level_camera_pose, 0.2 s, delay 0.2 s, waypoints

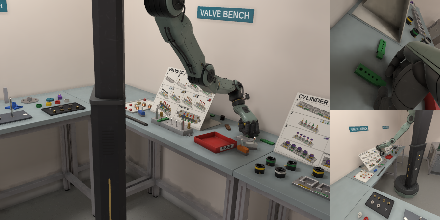R 442 658 1618, 0 100 0, 48 0 -88, 15, tips 23 33 129, 23 80 131, 8 52 89, -13 48 79. Base. Camera 666, 1 31 95, 100 -3 0
R610665655500600500548500412015t500500500i500500500m500500500r500500500 B500500500

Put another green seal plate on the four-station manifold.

R611667655500600500548500412015r500501499 B500500501
